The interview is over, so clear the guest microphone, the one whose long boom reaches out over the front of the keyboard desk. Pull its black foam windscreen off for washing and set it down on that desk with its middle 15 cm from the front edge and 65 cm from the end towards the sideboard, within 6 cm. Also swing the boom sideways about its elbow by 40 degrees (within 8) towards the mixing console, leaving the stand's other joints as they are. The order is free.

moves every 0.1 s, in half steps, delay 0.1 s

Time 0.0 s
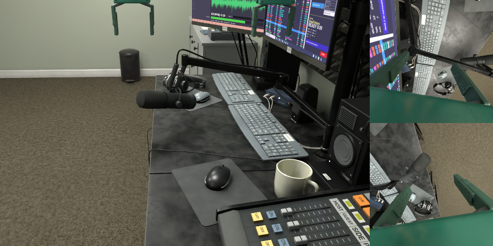C527 R459551516500600500400500494104e428508603 L570551514500600500400500494104e544509602

hold
B504499499
B513498495
B525496490
B537494486
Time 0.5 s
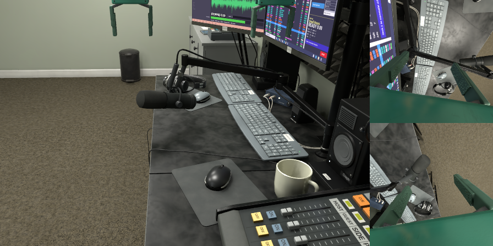C527 R456551511500600500400500496104e426508598 L568551507500600500400500496104e543509596

B547492482
B554491479
B559490477
B562489476
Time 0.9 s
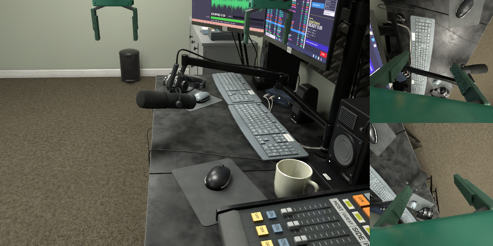C527 R445551489500600500400500502104e420508578 L556551478500600500400500502104e537509568

B562489476
B559489477
B554491479
B545492483
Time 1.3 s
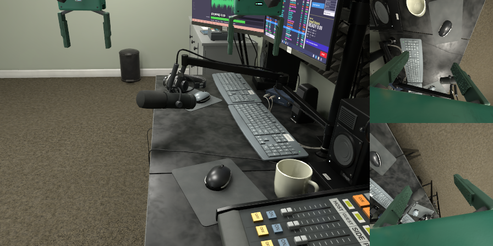C527 R430551464500600500400500509104e412508555 L539551446500600500400500509104e527508538

B535494487
B524496491
B511498495
hold
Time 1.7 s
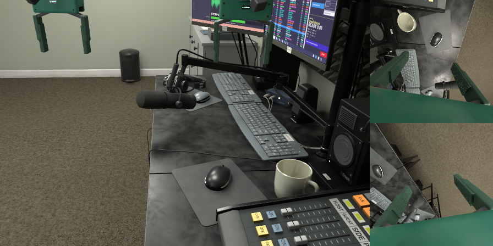C527 R423551454500600500401500512104e407508546 L532551433500600500401500512104e522508525

hold
hold
hold
hold
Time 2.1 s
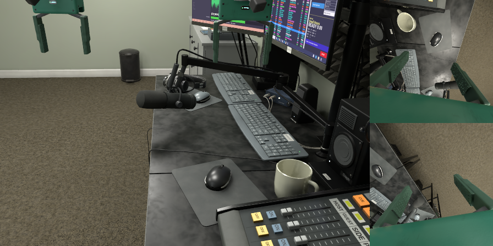C527 R423551455500600500401500512104e407508546 L532551433500600500401500512104e522509525

R505504507500492500494 L500502509500504500460
R511510513499484502500 L497502517501508498460
R519518524501476503500 L497504530501512498460
R523522529500468504500 L495504538501518498500
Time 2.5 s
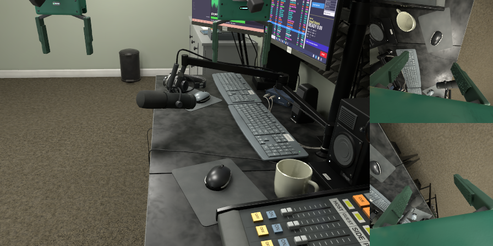C527 R425553458499600500400499499103e408509548 L532551438501600500402501519099e522510528

R525524532498464503500 L495508550503522499460
R527526533498462503500 L493508558504524497460
R527524533500464504500 L493508558504526497468
R527524533500462504500 L493508558504526497500
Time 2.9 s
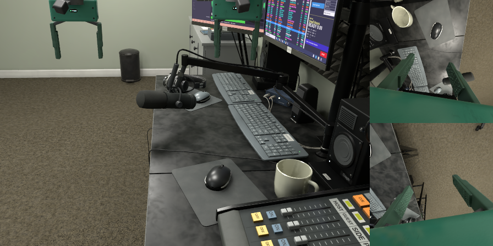C527 R430558464496600499403496475098e409513555 L530553448502600501406502534068e520515538

R527524533500462504500 L493508558504526497500
R527526533500462504500 L492508560504526497500
R527524533500464504500 L493508558504526497500
R527524533499462502500 L493508558504526497500
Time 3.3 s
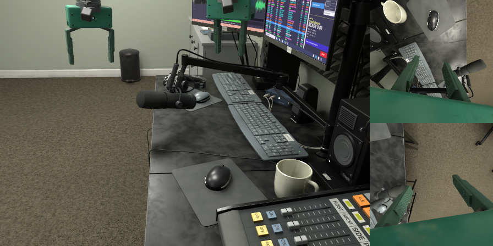C527 R437563472494600497415493447098e410516562 L529554461505600503415503553054e519518549

R527524533499462502500 L493508558504526497500
R527526533500462504500 L493508558504526497500
R528524532500464504500 L493508558504526497500
R526524531500464504500 L493508558504526497500
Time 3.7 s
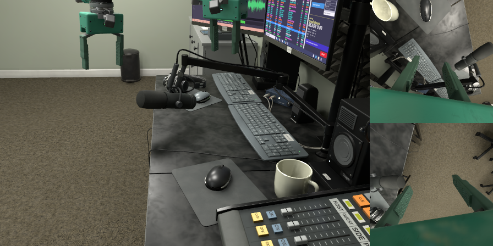C527 R442569479492600494433490426098e410519568 L527556474507600503427503569054e517520560

R527526533500462504500 L495508559504526497500
R529526534498462503500e497506530 L493508558504526497500
R528524532499462502500e495502529 L493508558504526497500e498498533
R526524531501464503500 L493508558502526497500
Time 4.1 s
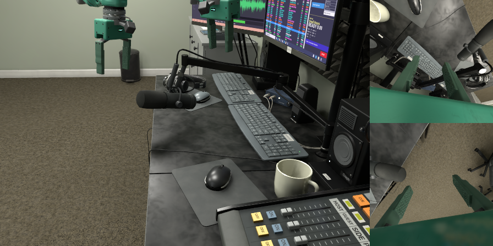C527 R447573485492599492453489412098e410520574 L526557484510599504440503580054e517520572

R528526532500464504500 L494510556502526497500
R529526534498462503500 L494510561504526497500
R529524534498462503500 L493508558504524497500
R528524532500462504500 L491508557504526497500
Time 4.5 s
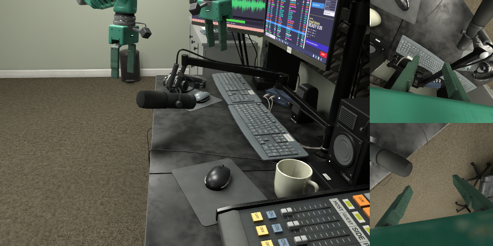C527 R453578492491599489479487403098e409522579 L524559496513599503456503590054e516521585

R528524532500462504500 L493508558504526497500
R528524532499464502500 L494508556504526497500
R529524534499462502500 L495512559502526497500
R529526534500462504500 L495518559504526497500e506502563
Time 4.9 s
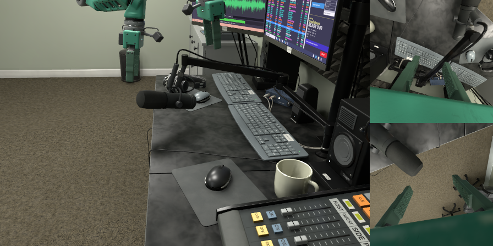C527 R459584499492599486506486401098e407524583 L523561508515599502474502596054e517520599

R530524533500462504500e494500515 L497528555503524499500e507514561
R528526532498462503500 L499540552503524499500
R528528532498462503500 L504556543501520498500
R528536532500464504500 L508568532501512498500
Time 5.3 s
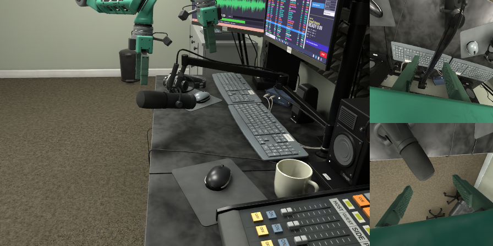C527 R466590507493598483537487408098e406524587 L523571520517599501491501600054e518522611

R528552524501464503500 L510570515501506498500
R523570520499466502500 L510564506
R512580507499478502500 L509552500
R505578496500490500500 L508542502
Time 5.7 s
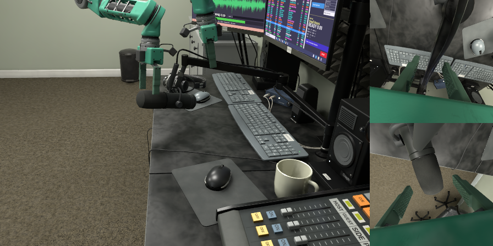C527 R470605510495598482555488417098e407527587 L525583521518598501493500600054e518524615

R500558488 L505528498
R498538492 L503520499
R499518497 L502512501
hold
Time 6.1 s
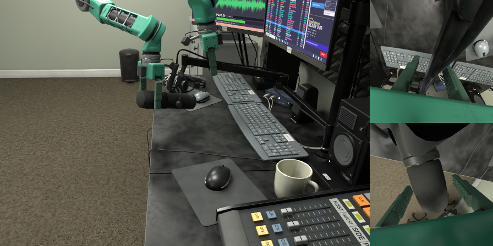C527 R470612508495598482555487417098e408529585 L526587521518598501493500600054e517525615

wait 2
R500500500500500500460 L500498500500500500460
R500500500500500500460 L500498500500500500460
R500500500500500500460 L500500500500500500460
hold
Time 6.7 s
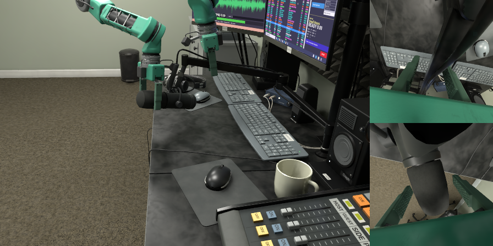C527 R470612508495598482555487417098e408529586 L526587521518598501493500600053e517525615

L500500500500500500462
R500500500500500500462
hold
hold
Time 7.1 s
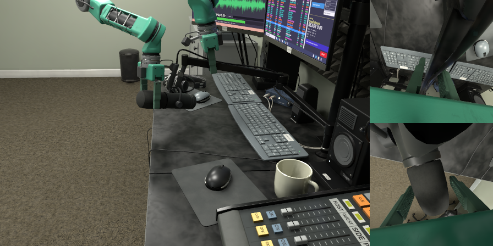C527 R470612508495598482555487417075e408529586 L526587521517598501493500600020e517525615

hold
hold
L501500498500500500493
R500500500500500500492
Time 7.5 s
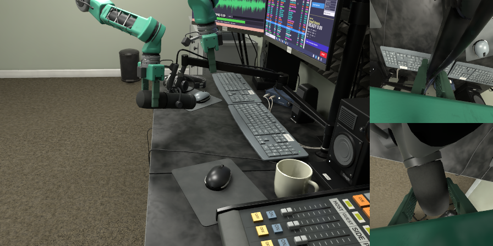C527 R470612508495598482555487417063e408529586 L526587521517598501493500600018e517525615

R496498495
R487494490
R473490483
R457486474
R446484465
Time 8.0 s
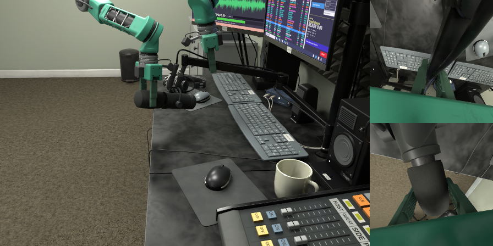C527 R465610505496598482555487417063e406528586 L526587521517598501493500600018e517525615

R437480461
R436480462
R440480464
R450484470
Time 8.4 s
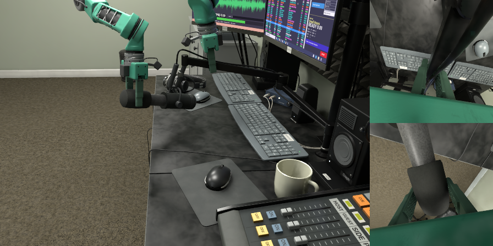C527 R454607498496598482555487417063e404528587 L526587521517598501493500600018e517525615

R466490479
R482492488
R492496493
hold
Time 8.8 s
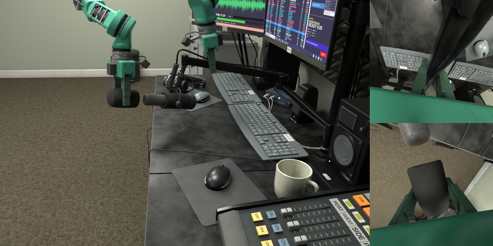C527 R447605495496598482555487417063e403528587 L526587521517599501493500600018e517525615

hold
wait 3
R503500499
hold
hold
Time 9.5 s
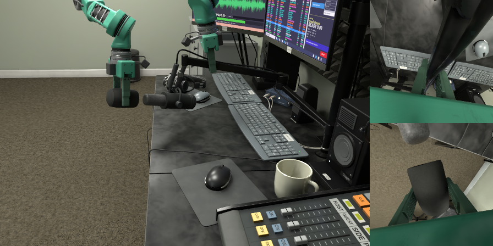C527 R447605494495598482555487417063e404528587 L526587521517599501493500600018e517525615

hold
R497506510500506500500 L502500492500498500500
R494516519499512497500 L503498483500494500500
R496530532501522494500 L503498470500488500500
R505536537502530492500 L507498458500482500500
